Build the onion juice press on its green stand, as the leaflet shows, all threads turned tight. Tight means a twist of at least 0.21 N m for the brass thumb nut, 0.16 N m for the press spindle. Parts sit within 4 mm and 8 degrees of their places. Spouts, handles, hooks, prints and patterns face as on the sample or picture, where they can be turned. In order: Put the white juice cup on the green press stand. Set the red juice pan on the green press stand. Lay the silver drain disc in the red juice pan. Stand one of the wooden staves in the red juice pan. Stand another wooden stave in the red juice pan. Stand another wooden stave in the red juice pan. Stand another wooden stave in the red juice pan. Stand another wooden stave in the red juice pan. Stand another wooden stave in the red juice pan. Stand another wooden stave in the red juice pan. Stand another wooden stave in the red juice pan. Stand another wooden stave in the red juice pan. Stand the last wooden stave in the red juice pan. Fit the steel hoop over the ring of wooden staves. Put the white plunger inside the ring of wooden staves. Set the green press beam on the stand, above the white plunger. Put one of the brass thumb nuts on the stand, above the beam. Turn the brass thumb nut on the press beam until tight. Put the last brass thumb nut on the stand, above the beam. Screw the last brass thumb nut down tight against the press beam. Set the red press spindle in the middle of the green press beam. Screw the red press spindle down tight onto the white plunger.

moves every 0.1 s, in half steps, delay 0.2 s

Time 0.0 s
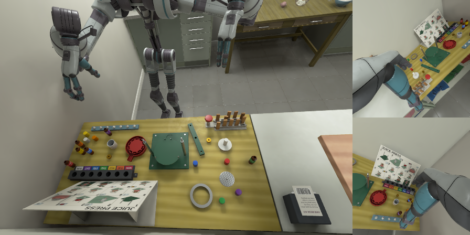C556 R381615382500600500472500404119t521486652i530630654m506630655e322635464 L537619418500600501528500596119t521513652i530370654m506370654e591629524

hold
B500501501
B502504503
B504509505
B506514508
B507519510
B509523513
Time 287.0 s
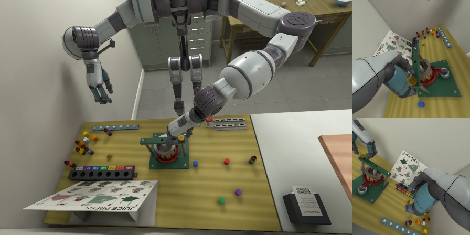C556 R398631380500600496499496400041t521527653i534589654m509588655e324627482 L482664336499600501587500549041t521473654i533411655m509411655e600593408

L498500501498440499500
L498502501498438499500
L498496499500432500500
L498498499501424498500
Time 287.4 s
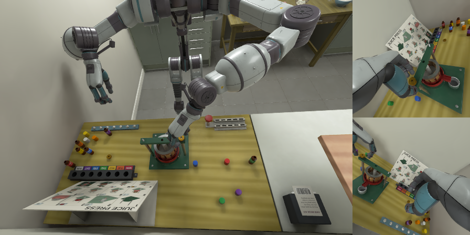C556 R398631380500600496499496400041t521527653i534589654m509588655e324627482 L482664336499600501557500582041t521473654i533411655m509411655e600591408

L498500499501414498500e447498474
L498502501501404498500
L498500499501398496500e413500463
L498502499501396496500
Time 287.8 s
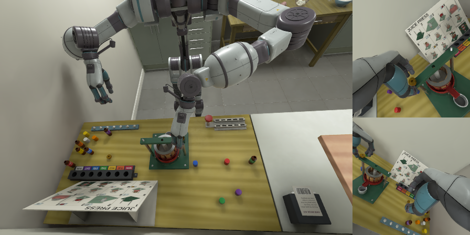C556 R398631380500600496499496400041t521527653i534589654m509588655e324627482 L482664336498600501498499600041t521473654i533411655m509411655e590591403

L500500500499396496500e396510464
L499504502502396494500e392504469
L499502504504396495500e385464473
L497500503503398497500e387440480
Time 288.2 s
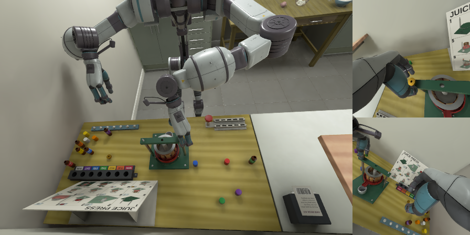C556 R398631380500600496499496400041t521527653i534589654m509588655e324627481 L482664335498600500429498571041t521473654i533411655m509411655e570593396

L498496501501410496500e401438489
L499498502503428497500e420458495
L502498501503456497500
L502498501502482499500
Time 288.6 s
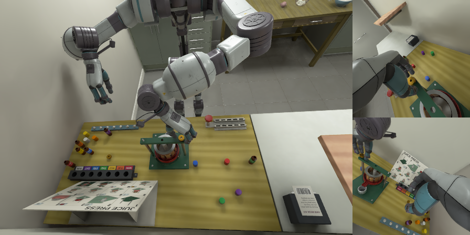C556 R398631380500600496499496400041t521527653i534589654m509588655e324627481 L482664336499600500401499513041t521473654i533411655m509411655e551582394

hold
hold
Lt500498500i500503500m500501500
L500500500t500494500i500506500m500505500
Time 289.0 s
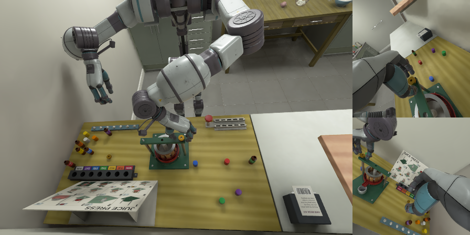C556 R398631380500600496499496400041t521527653i534589654m509588655e324627482 L482664336499600500400499505041t521473654i533411655m509411655e549582393

L500500500t500494500i500507500m500505500
Lt500494500i500507500m500505500
Lt500495500i500507500m500505500
Lt500495500i500507500m500505500
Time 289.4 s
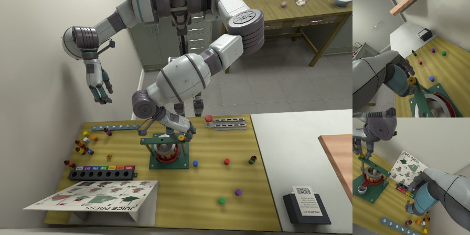C556 R398631380500600496499496400041t521527653i534589654m509588655e324627482 L482664336499600501400499505030t521467654i533418655m509416655e549582393

Lt500495500i500507500m500506500
L500500500500510500500t500500499i500502500m500506500
L500500500500534500500t500494498i500504498m500502499e520478504
L500500500500562500500t501484496i499509497m499506497
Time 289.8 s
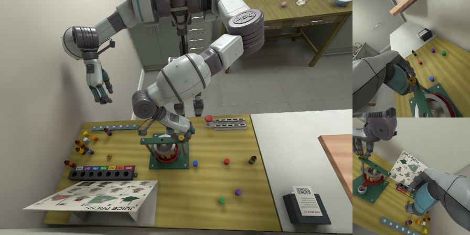C556 R398631380500600496499496400041t521527653i534589654m509588655e324627482 L482663336499600501400499506020t521463654i534424656m509421655e549582394

L498500499498586499500t502475492i498513495m499509495
L500500500498598501500t503472490i497514495m499512494e579464516
L502498501499602502500
L502498501499604502500e599476526
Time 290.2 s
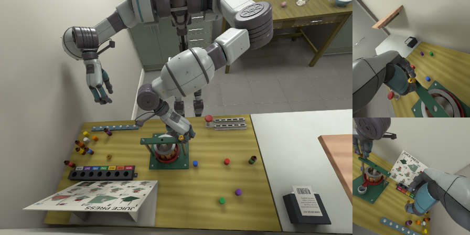C556 R398631380500600496499496400041t521527653i534589654m509588655e324627482 L482664336500600501415500553017t521461653i534426655m509422654e561575396

L502498499499604502500t503474491
L502498499499604504500e600492535
L502498499499604504500
L502498499499596504500e582504533
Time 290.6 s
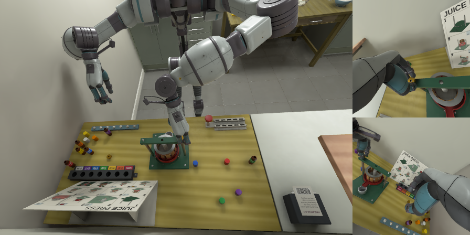C556 R398631380500600496499496400041t521527653i534589654m509588655e324627482 L482664336501600501486499599017t522461653i533426655m509422654e580572401

L503498497499582504500e555492525
L501498496499572504500e536484519
L501498496499566502500
L502498494499558502500
